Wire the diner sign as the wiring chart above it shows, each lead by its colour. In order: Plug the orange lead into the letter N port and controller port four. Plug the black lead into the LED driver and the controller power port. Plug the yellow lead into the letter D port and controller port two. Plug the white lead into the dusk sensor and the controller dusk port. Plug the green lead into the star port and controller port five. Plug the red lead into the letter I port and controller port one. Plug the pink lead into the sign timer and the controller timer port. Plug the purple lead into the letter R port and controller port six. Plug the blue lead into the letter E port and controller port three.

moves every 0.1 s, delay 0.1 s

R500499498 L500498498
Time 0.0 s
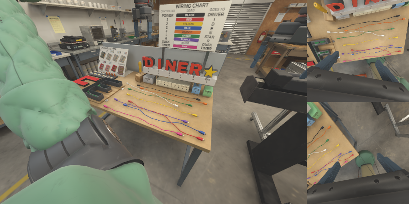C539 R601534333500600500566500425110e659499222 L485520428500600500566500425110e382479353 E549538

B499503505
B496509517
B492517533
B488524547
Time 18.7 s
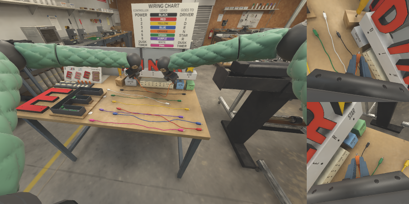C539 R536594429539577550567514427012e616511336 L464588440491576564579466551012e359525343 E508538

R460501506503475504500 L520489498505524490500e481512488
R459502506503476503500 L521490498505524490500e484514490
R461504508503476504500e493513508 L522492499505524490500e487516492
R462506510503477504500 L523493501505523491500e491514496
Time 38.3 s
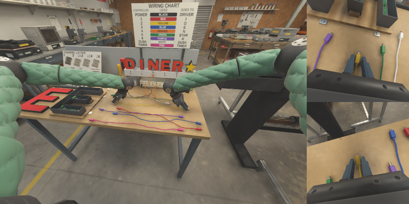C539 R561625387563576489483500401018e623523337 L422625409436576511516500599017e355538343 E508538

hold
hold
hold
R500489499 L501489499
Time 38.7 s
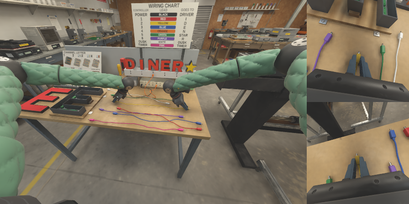C539 R561625387563576489483500401012e623523337 L422625409436576511516500599012e355538343 E508538

R499478498500499500500 L503477497
R495464493500494500500e497480496 L505464492500505500500
R491456488500488500500e497473493 L506455486500511500500
R486451486500482500500e497470491 L508451481500518500500
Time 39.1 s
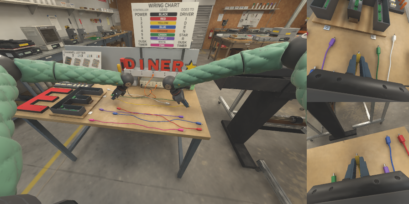C539 R558612384564576495492500400012e624514333 L424612406438577516524500597012e352532338 E508538

R482454488500477500500 L509454482499523500500
R474460502500474500500 L511461494499525501500
R467469519500474500500 L512470507500525501500
R462477534500474500500 L513478518500525500500e497491494
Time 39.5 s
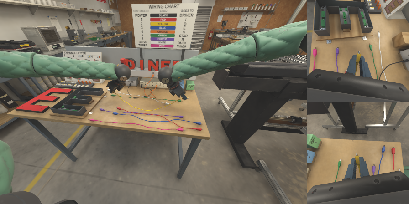C539 R547595387562576518528500404012e620503332 L428596405447576536557500582012e346526333 E508538

R458480542500474500500 L513481524500525500500
R456481545500474500500e470497513 L514482527500525500500
R456482546501475501500e470500513 L514484527501525500500
R457484547501476501500e472503513 L514486528501523499500
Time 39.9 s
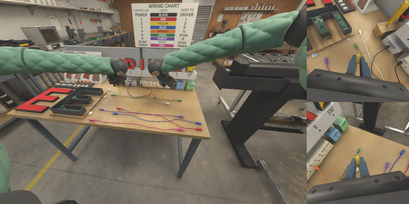C539 R529588405551577539561499421012e609500335 L434589416463577553582501557012e344523328 E508538

R457487548501476501500 L514487530500523499500
R456489549501476501500 L514489531500523500500
R458492548501477501500 L513491531501522500500
R458495548501477500500 L514491531501521499500
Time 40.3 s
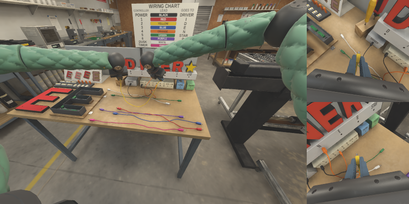C539 R510584426535577554584499446012e598502340 L439585429482577562596501527012e344524328 E508538

R459499546501478500500 L514492531500521499500e506502507
R461506544501479501500 L514493532500521500500e509501510
R466515540501480501500 L514496532500519500500e510504512
R476529531501484501500 L513501530500514499500e513506515
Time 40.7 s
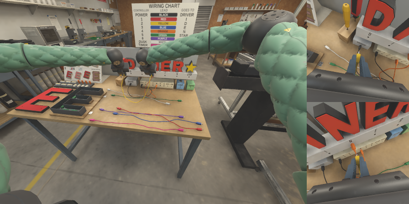C539 R493587445517577562597499475012e588510346 L445583443501577564600501497012e346524330 E508538

R489541519501490501500 L511506526501509499500e514507516
R496546511501494501500 L508509522501505500500
R499543507500497501500 L506510518500503500500
R500537503 L505510515500502500500
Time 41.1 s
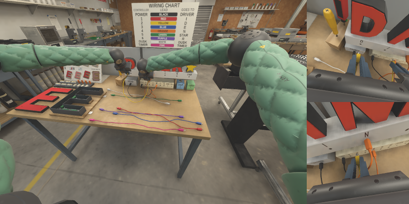C539 R489605452510577563599500485012e585522350 L448587453508577563599500487012e350525335 E508538

R501532501500499500500 L504511512
R501523500 L502509509
R501513500 L502505506
R501505499
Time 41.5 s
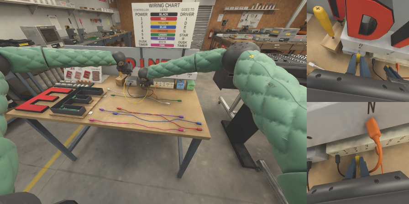C539 R489616453509577564599500486012e584528351 L449592458509577563599500486012e353527338 E508538

hold
R501499498
hold
R501499499 L501499499
R501499501 L501499501
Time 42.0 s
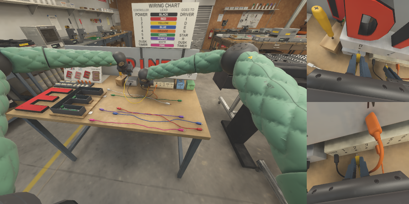C539 R490617453509577563599500486012e584529352 L449592458509577564599500486012e353527338 E508538

R502499503 L501498503
R502498503 L501498503
R501498503 L501498503
R501498504 L501498504
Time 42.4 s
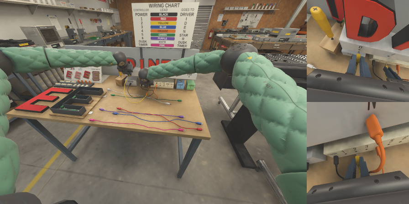C539 R490617454509577563599500486012e584529352 L450592460509577563599500486012e354528339 E508538

R502498504 L502497504
R502498504 L502498504
R502499505 L502498505
R502499506 L501498506
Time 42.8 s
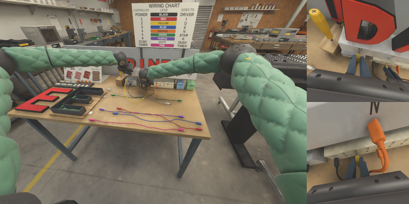C539 R490617456509577563599500486012e583530353 L450592462509577563599500486012e355528340 E508538

R502499507 L502499507
R502499508 L502499508
R503499509 L502499509
hold
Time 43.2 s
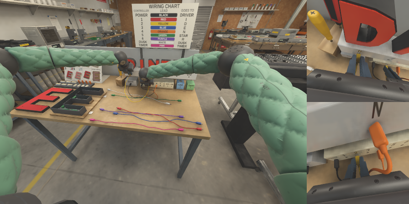C539 R490617458510577563599499486012e582531354 L450592464508578563599500486012e357528342 E508538

hold
hold
hold
R501499501 L501499502
R501499499501500500510 L500499499502500499510e502501502
